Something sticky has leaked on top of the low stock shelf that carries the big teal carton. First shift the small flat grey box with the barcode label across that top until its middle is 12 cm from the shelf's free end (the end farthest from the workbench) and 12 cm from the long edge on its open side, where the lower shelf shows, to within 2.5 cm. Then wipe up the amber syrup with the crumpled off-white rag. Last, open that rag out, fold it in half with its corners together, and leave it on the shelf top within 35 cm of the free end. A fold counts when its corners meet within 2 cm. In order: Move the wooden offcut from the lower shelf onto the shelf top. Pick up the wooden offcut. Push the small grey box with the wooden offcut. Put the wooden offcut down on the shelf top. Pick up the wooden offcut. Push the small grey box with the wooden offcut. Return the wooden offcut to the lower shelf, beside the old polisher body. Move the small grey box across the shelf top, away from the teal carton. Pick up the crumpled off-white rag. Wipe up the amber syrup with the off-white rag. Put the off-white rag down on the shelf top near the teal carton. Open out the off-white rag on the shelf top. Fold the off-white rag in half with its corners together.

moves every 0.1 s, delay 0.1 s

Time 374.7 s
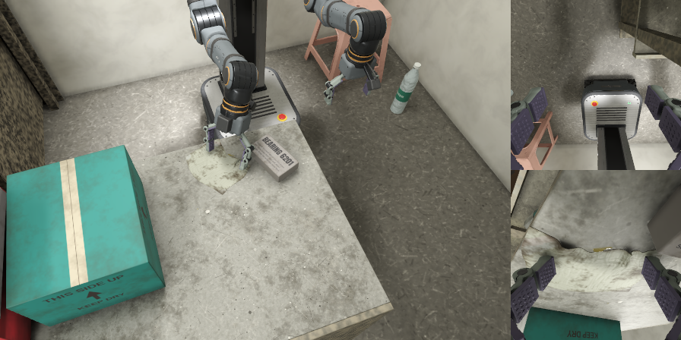C557 R483700388480591464585498447102e467668483 L566690433500600500406500467106e550660508

R494504504
R494504504502499502500
hold
hold
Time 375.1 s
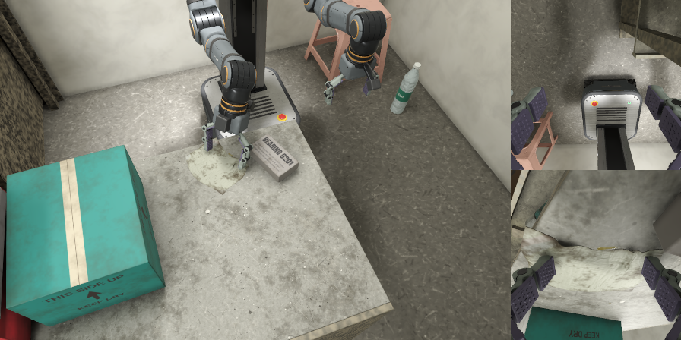C557 R481700388480591464585498448102e466669483 L566690433500600500406500467106e550660508

hold
hold
hold
hold
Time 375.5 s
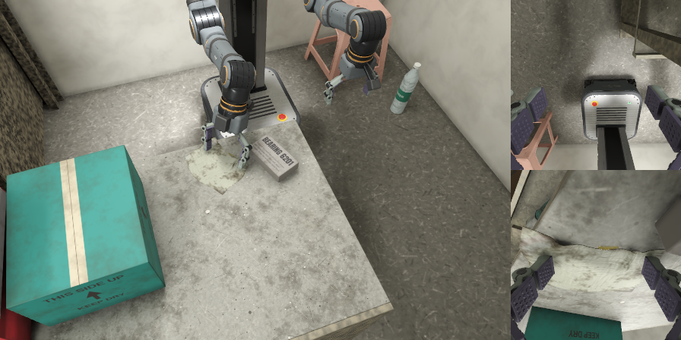C557 R481700388480591465585498448102e466669483 L566690433500600500406500467106e550660508

R498503502
R498502502502500504500
R498501502504500506500
R498501502504500507500
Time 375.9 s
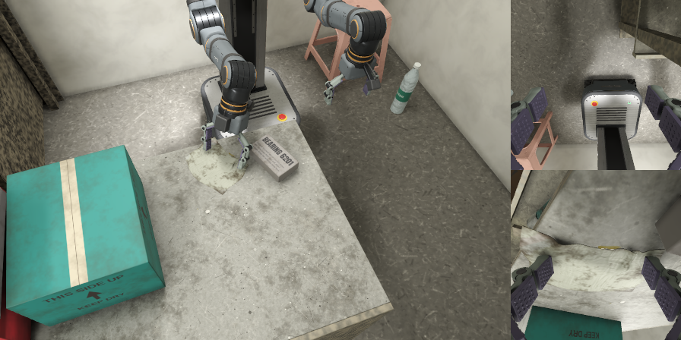C557 R481700388479591465585500448102e466668483 L566690433500600500406500467106e550660508

R498502502504500506500
R499503501
R500504500503500503500
R500504500
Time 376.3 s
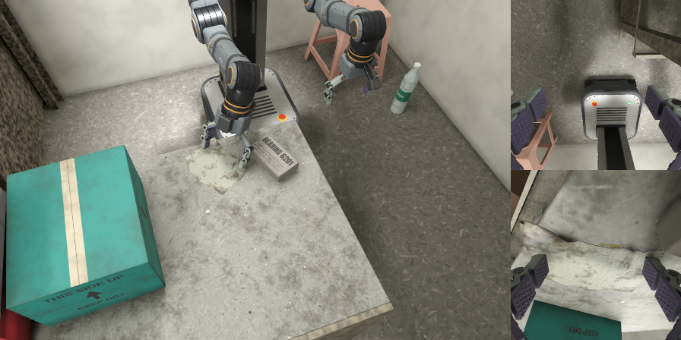C557 R481699388475591468585505448102e468666481 L566690433500600500406500467106e550660508

R501503499
R501503499
R501503499
R500503499
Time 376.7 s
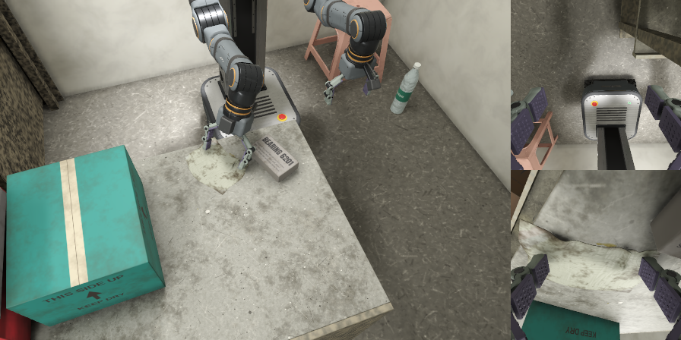C557 R482699387474591469585506448101e469665480 L566690433500600500406500467106e550660508

R500503499
R500503499
R501502498
R501502498
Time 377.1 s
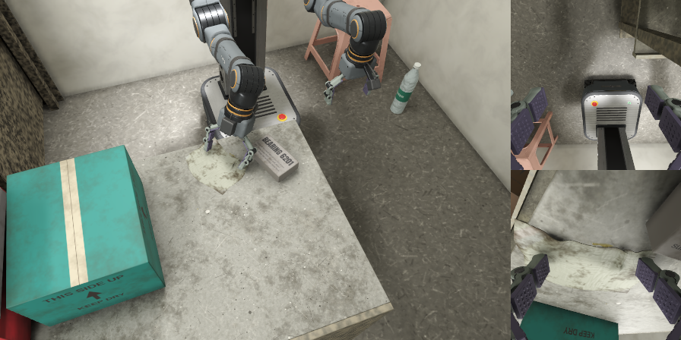C557 R483700387474591469585506448101e470664480 L566690433500600500406500467106e550660508

R501502498
R501502499
R501502499
R501502499
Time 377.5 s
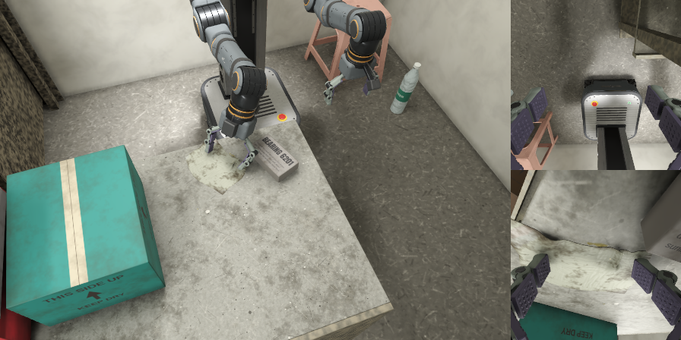C557 R484700386474591469585507448100e470663479 L566690433500600500406500467106e550660508

R501502499
R501501498
R501501498
R501502498
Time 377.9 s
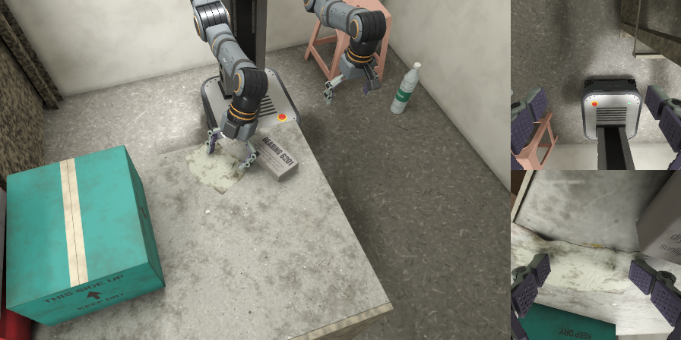C557 R484701385473591469585507448099e471662478 L566690433500600500406500467106e550660508

R501502499
R502502499
R502502498
R503502497
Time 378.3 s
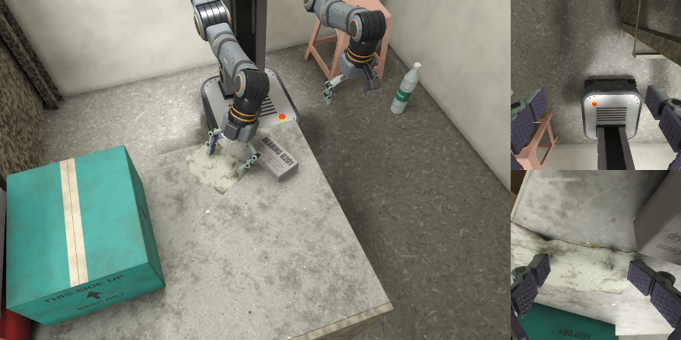C557 R485701384473591470585508448100e472661477 L566690433500600500406500467106e550660508

R503502498
R503502498
R503502498
R503503498
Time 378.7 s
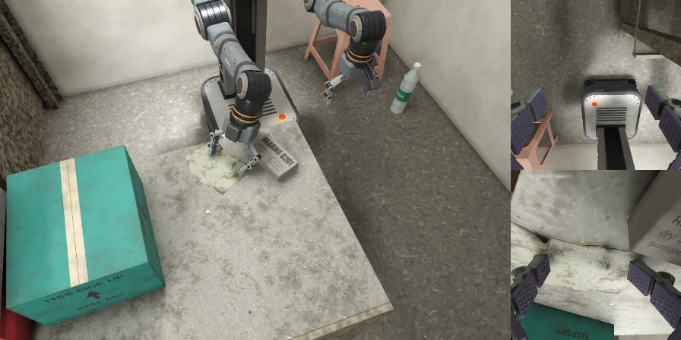C557 R486701383472591470585509448100e472659476 L566690433500600500406500467106e550660508

R503502498
R503502498
R503502498
R503503498
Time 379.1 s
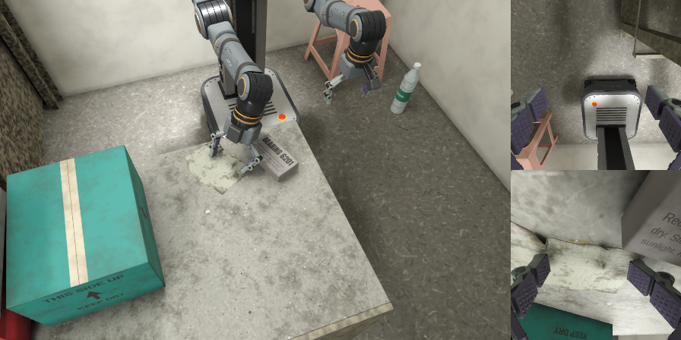C557 R486701383472591470585509448100e473658475 L566690433500600500406500467106e550660508

R503503498
R504502498
R504502498
R504502498
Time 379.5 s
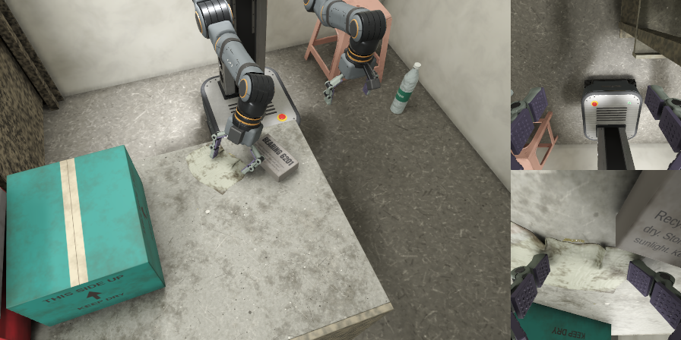C557 R487701382472591470585509448100e473656475 L566690433500600500406500467106e550660508

R503503498
R503503498
R503502498
hold
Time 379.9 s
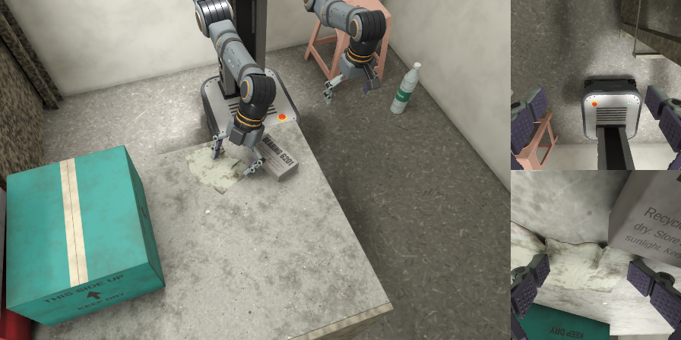C557 R488701381472591470585509448100e474655474 L566690433500600500406500467106e550660508

hold
hold
hold
hold
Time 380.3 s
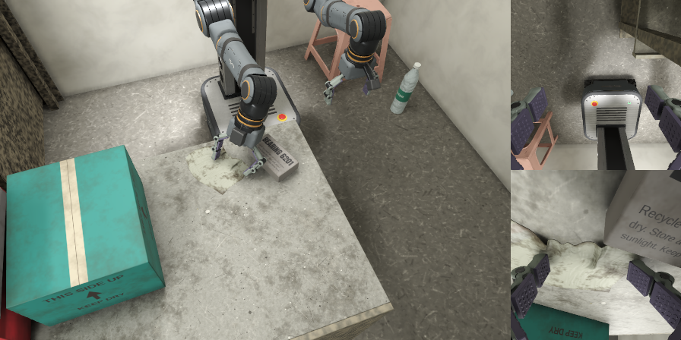C557 R488701381472591470585509448100e474654473 L566690433500600500406500467106e550660508

R500495501
R501491501
R500483500
R497476501499500499497
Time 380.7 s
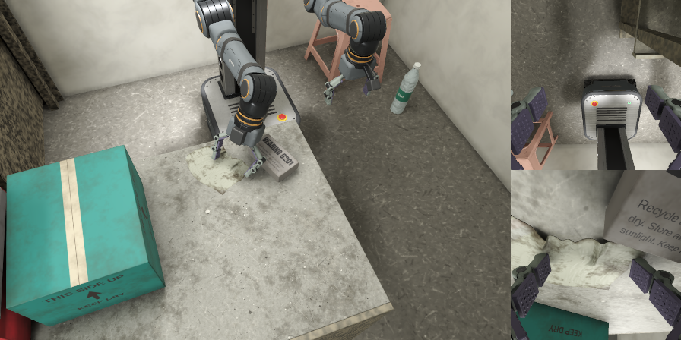C557 R488700381473591470585508448099e474655474 L566690433500600500406500467106e550660508

R492469501498498497500
R487469501498497494495
R485472499498496493500
R486478499499497494500
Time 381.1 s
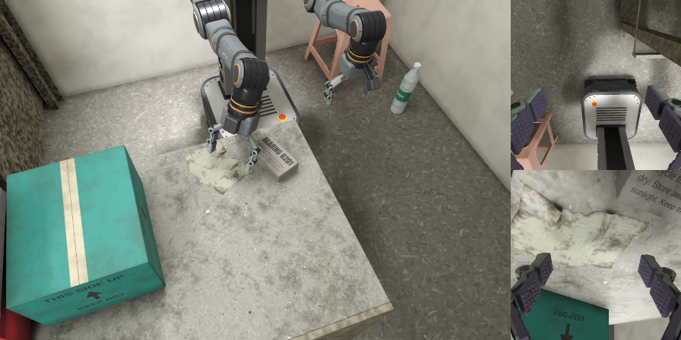C557 R486689380478592467587503450095e472656474 L566690433500600500406500467106e550660508

R491486499500498496500
R497493501
R500497501
hold
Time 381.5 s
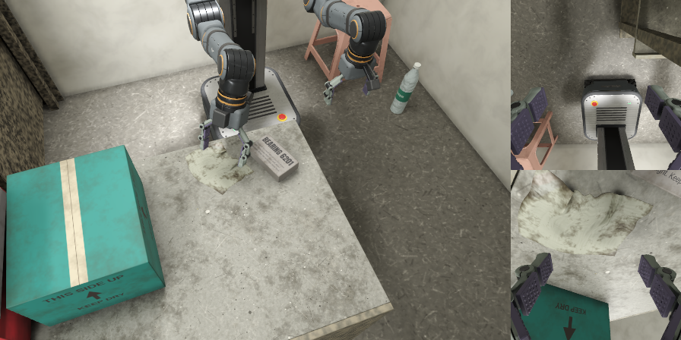C557 R483685380483593466588499452096e468657473 L566690433500600500406500467106e550660508

hold
R500500500499495500500
R501501499499490500495
R502502498498484500500
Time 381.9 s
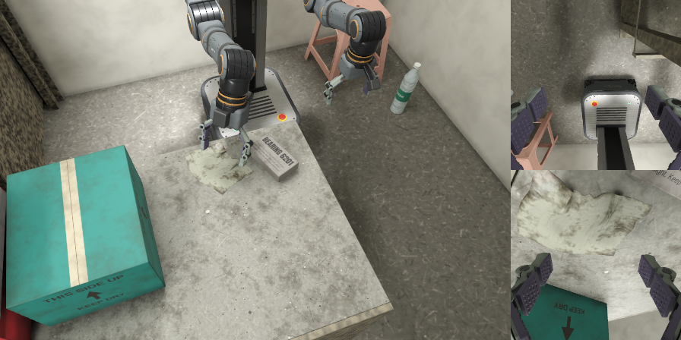C557 R483685379484593466589498455096e468657473 L566690433500600500406500467106e550660508

R503503498498481500492
R503504498497479500500
R503503497497478500494
R503503497497478500500
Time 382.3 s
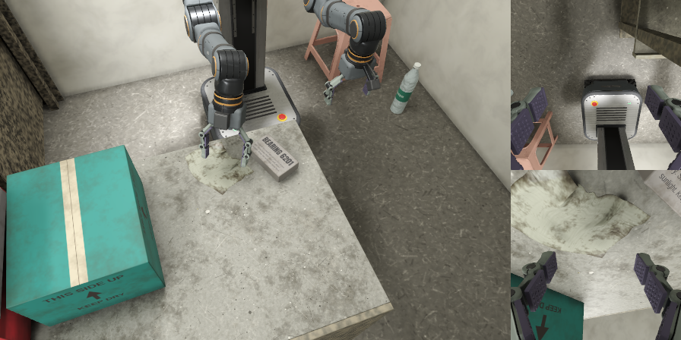C557 R484687378493592461597498477086e465660474 L566690433500600500406500467106e550660508

R504503497497478500497
R504504498498478500500
R503504498498478500497
R503502497498478500500
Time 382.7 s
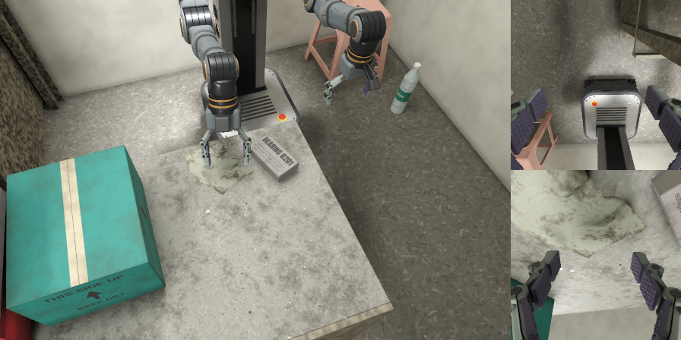C557 R485688377504590457600498504079e461663475 L566690433500600500406500467106e550660508

R503503497497478500496
R504503497497478500500
R504504498497478500497
R504503498498479500500
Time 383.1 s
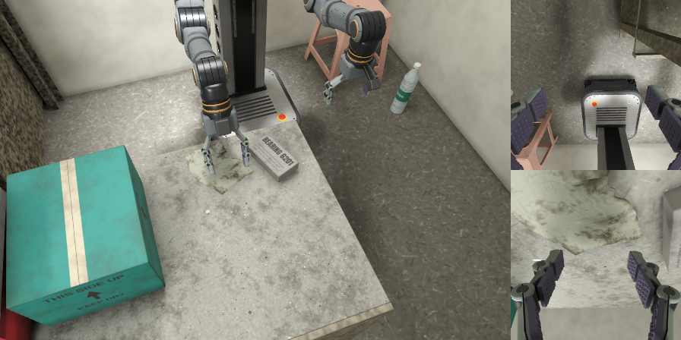C557 R487690375516589457595498531072e457663475 L566690433500600500406500467106e550660508

R503503498498479500497
R503503498497478500500
R503505498497479500500
R503507499498484500500
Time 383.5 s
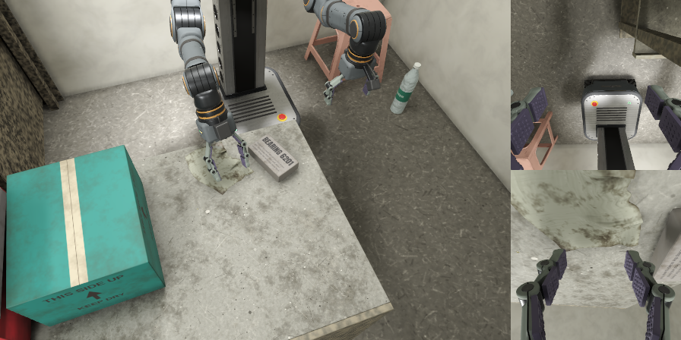C557 R488692374527588461583500556068e454662474 L566690433500600500406500467106e550660508

R502510500499491500500
R501511501
R500511501
hold
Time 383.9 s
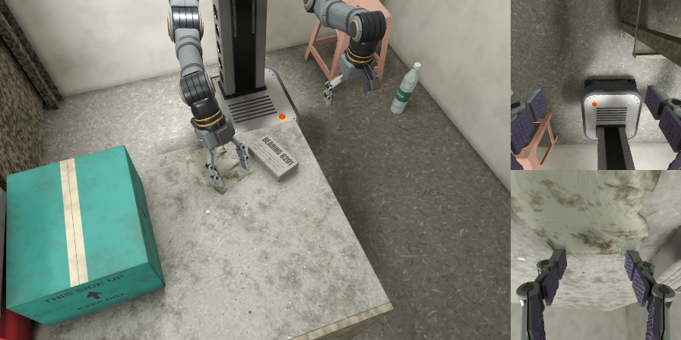C557 R488696374531588463576500565068e453661473 L566690433500600500406500467106e550660508

hold
hold
R501499502500500500497
R501499501500500500496
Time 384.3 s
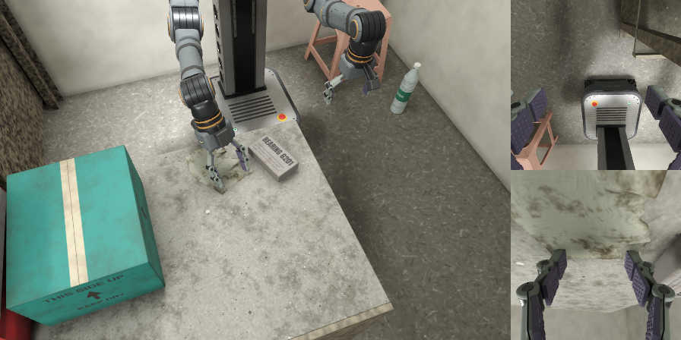C557 R488697374531587463576500565068e453661473 L566690433500600500406500467106e550660508

R501499502500500500509
R500500501
hold
R500501501
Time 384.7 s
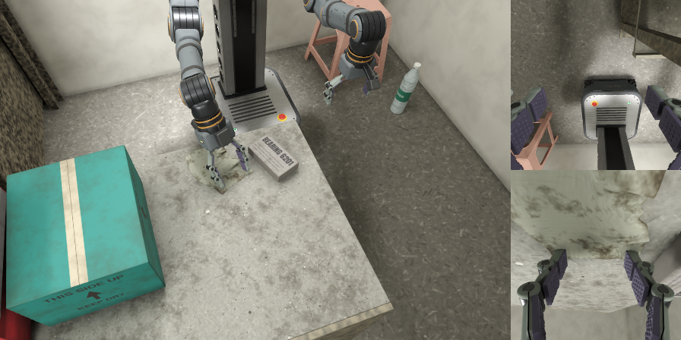C557 R488697374531587463576500565067e453661473 L566690433500600500406500467106e550660508

R500502501
hold
R500503501
hold
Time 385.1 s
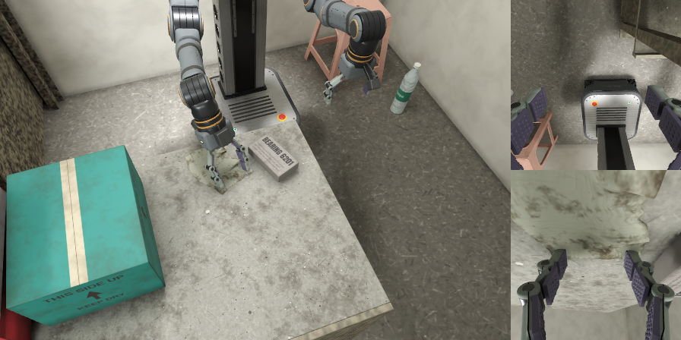C557 R488697374531587463576500565067e453661473 L566690433500600500406500467106e550660508

hold
R501503500
R502504499
R503504498
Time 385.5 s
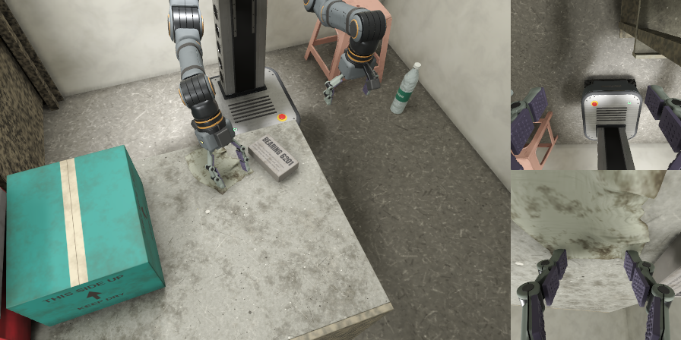C557 R488697374531587463576500565067e453661473 L566690433500600500406500467106e550660508

R503503498
R503503498500499500500
R503503498
R503504498
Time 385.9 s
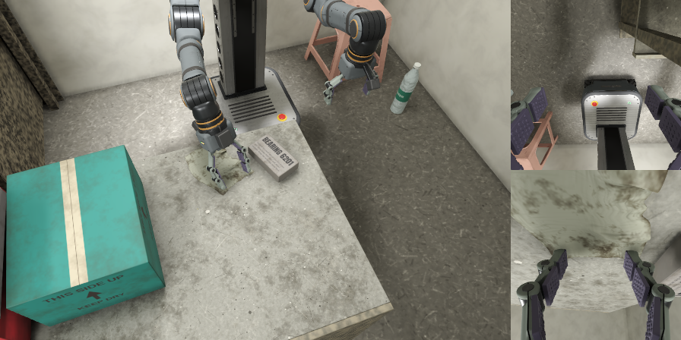C557 R489697373531587463576500565067e454660473 L566690433500600500406500467106e550660508

hold
R503503499
R503503498
R503503498
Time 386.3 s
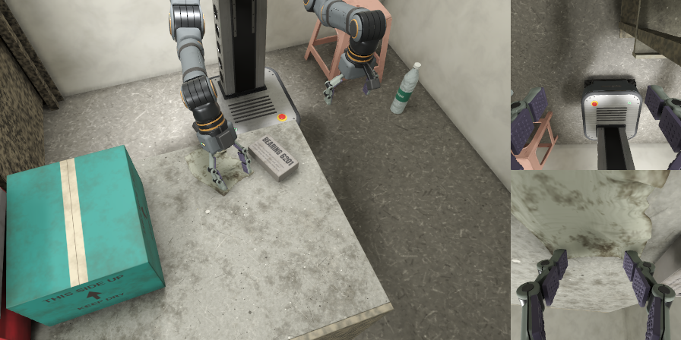C557 R490697372532587463576500565067e454659472 L566690433500600500406500467106e550660508

R503503498
R503503499
R504503498500499500500
hold
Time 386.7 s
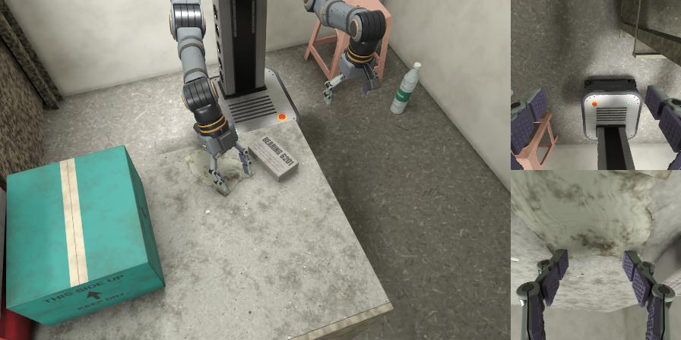C557 R490697371532587463576500565067e455658471 L566690433500600500406500467106e550660508

R504504498
hold
R504503498
R503503499
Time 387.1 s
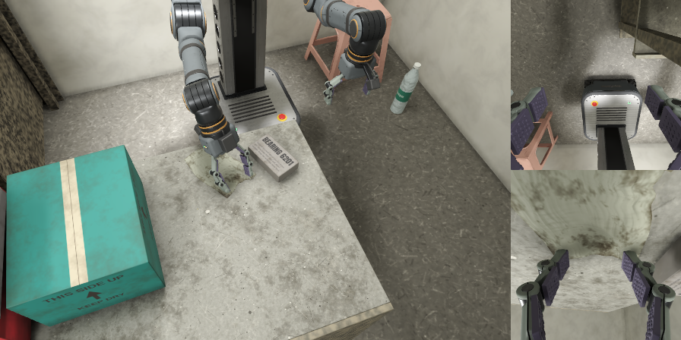C557 R491697370532587463575500566067e456657470 L566690433500600500406500467106e550660508

R504504498
hold
R504503498
R503503498500499500500
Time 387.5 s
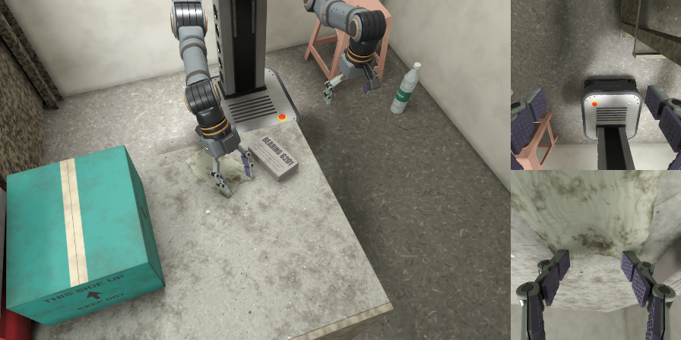C557 R492697370532587463575501566067e456656470 L566690433500600500406500467106e550660508

R504504498
R503504499
R503503499
R503503499
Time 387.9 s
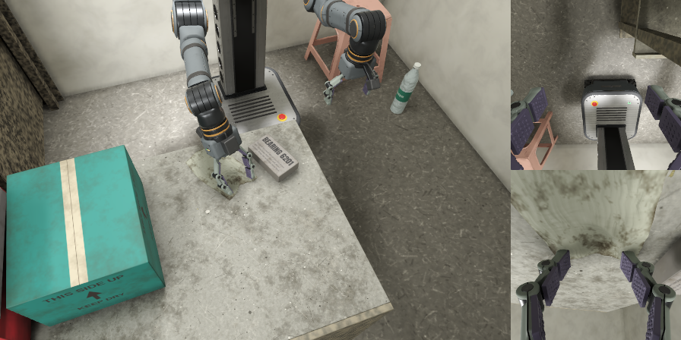C557 R492697369532587463575501567066e457655469 L566690433500600500406500467106e550660508

R504504498
R504504498
hold
R503503499
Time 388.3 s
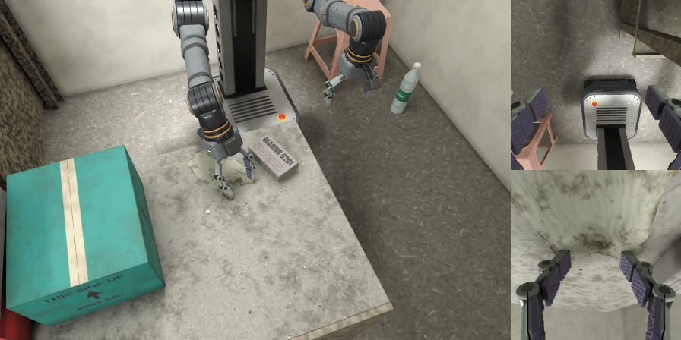C557 R493697368532587463575501567066e458653468 L566690433500600500406500467106e550660508

R503503499500499500500
R504504498
R504504498
R504503499
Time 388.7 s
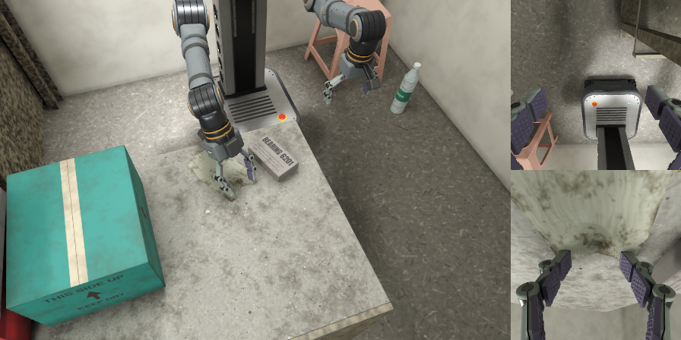C557 R494697367532587463574501567066e458652467 L566690433500600500406500467106e550660508

R503503500
hold
hold
hold
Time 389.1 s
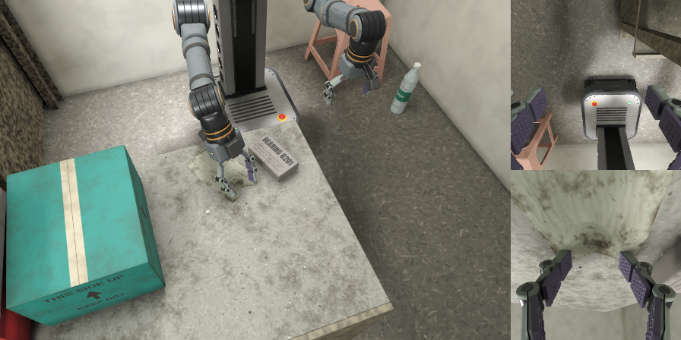C557 R494697366532587463574501567066e459651467 L566690433500600500406500467106e550660508

hold
hold
hold
hold
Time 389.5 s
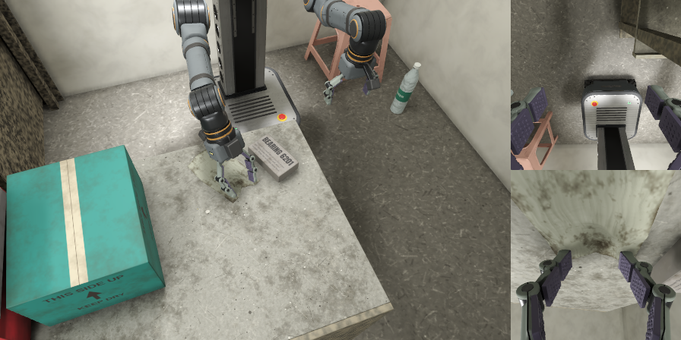C557 R494697366532587463574501567066e459651467 L566690433500600500406500467106e550660508

hold
R502503501500500500503
hold
R501502500500500500505
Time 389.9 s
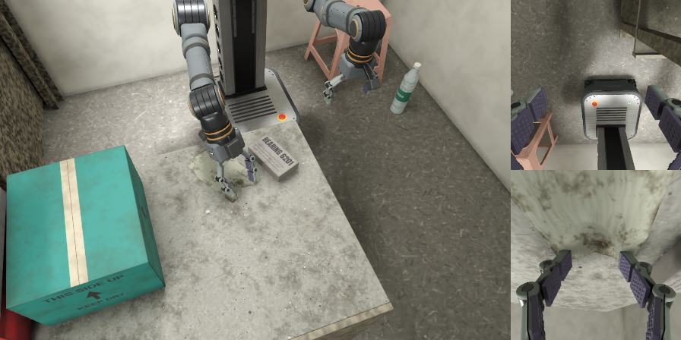C557 R494698366532587463574501567068e459651467 L566690433500600500406500467106e550660508

hold
R500502501
R501502501500500499503
R501502500500500500506
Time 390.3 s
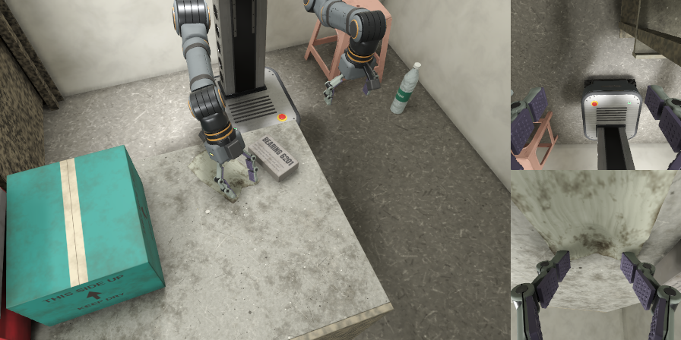C557 R495698366532587463574501567074e459651467 L566690433500600500406500467106e550660508

hold
R500501501
R500502501
R500502501500500500506
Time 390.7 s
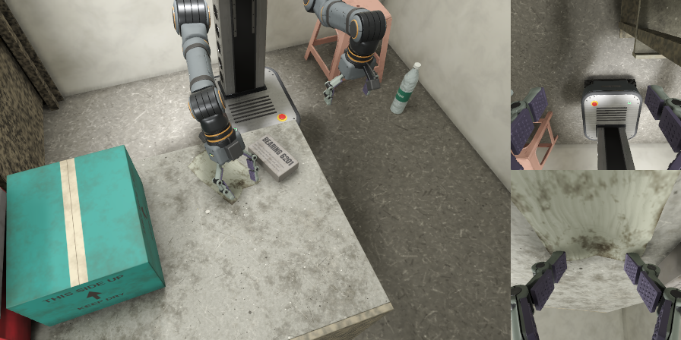C557 R495698366532587464574501567079e459650466 L566690433500600500406500467106e550660508

R500503500
R501502500500500500503
hold
R501501501500500500503
